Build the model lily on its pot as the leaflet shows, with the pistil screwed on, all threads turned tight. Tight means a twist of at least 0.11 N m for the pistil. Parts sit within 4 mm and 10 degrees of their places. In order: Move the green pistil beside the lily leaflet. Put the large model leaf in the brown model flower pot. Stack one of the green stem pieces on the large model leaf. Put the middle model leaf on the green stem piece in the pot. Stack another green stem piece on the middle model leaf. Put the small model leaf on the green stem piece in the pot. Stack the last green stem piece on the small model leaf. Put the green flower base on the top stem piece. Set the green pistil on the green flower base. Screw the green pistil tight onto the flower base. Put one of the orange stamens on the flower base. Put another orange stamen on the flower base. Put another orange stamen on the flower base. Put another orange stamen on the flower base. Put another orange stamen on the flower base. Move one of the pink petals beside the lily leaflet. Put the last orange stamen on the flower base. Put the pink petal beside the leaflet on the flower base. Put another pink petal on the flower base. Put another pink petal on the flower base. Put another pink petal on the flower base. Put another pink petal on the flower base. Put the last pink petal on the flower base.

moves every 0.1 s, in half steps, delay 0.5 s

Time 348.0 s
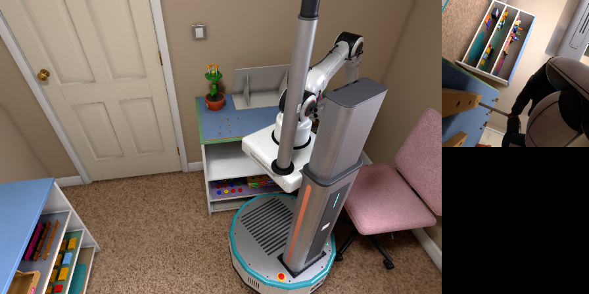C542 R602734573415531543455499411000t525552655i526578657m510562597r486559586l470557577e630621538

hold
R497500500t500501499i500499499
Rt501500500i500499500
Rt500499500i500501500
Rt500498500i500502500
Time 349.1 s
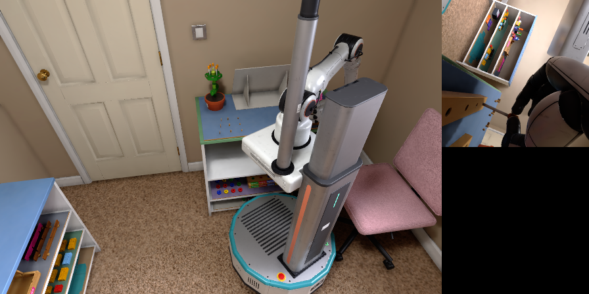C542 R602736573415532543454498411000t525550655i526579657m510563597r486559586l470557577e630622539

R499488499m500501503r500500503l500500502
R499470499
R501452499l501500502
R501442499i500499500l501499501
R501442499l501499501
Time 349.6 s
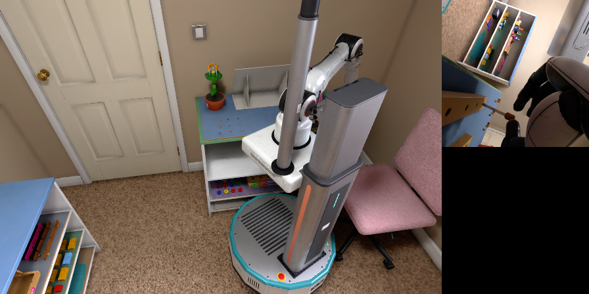C542 R602736573415532543454498411007t525546655i525587657m509561603r486557591l469557581e630622539

R500458497
R500478497
hold
R497498500
hold
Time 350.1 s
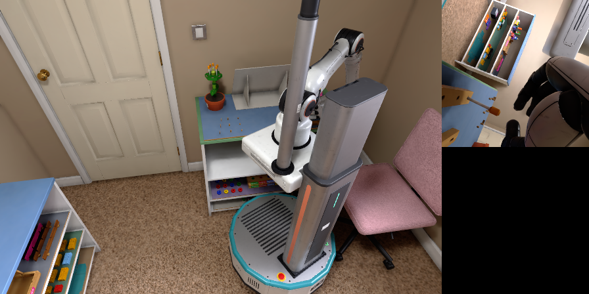C542 R602725573416532543454499411007t524546655i525588656m509562605r486557594l470556584e627613535

hold
Rt500499502i499502503
Rt500491510i497514514
Rt499469521i496536521
Rt501450519i496550515
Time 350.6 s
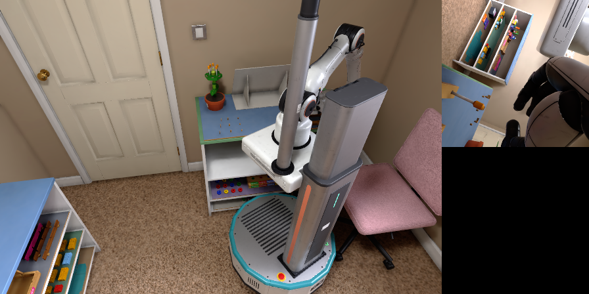C542 R602721573415532543454498411007t524546655i525587657m509562605r486557594l470556584e627611535

Rt500454509i500541504
Rt497470499
Ri502507498
Ri500502499
hold
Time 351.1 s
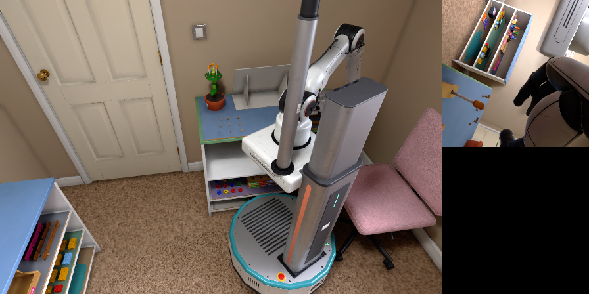C542 R602721573415532543454498411058t524514676i520626679m509562606r486557594l470556584e627611535

hold
hold
hold
hold
hold
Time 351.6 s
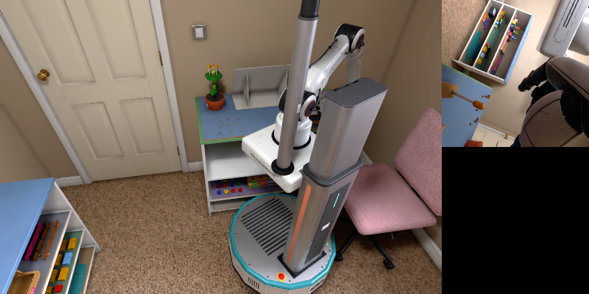C542 R602721573415532543454498411099t521484675i521648676m509562606r486557594l470556584e627611535

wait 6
R499496499500502497500t500506501i500495502
R499492499498502493500t500507501i500492502
R499490499495502490500t500505501i500492502
R497490500492502488500t500506502i500492502m500500496r499501497l500500498
R496488499491504483500t500505501i500497500m499500500r499500500l500500501
R496486499489504482500i500499500m500499500l501500500
R497486497489504482500t500498499i500503499m500500502r500500502l500500501
R499488499489504482500t500501499i500498499
R497488500489504482500t500502499
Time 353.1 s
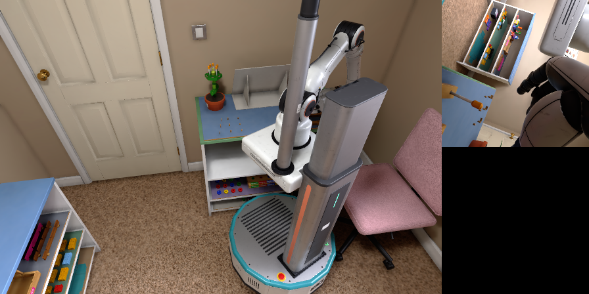C542 R602720573418538543453499412087t522492677i521639679m509562605r486557593l470556584e624607533

R494488500489504482500t500506500i500495500
R496488499489502482500t500505500i500495500
R497490497489502482500t500505500i500495500
R497490500488504484500t500505500i500496500
R497492500488504484500t500505500i500495500
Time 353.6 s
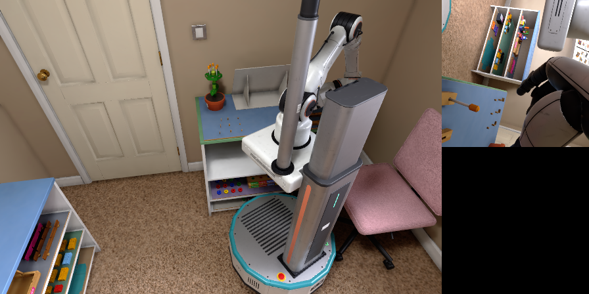C542 R603718573428556542449499414080t522496677i522635678m509562605r486557594l469556584e617596530

R497492500489504482500t500505500i500495500
R496494499489504482500t500505500i500495500
R496498499488504484500t500505500i500495500
R497500500488504484500t500504500i500495500
R496500502488506484500t500504500i500495500
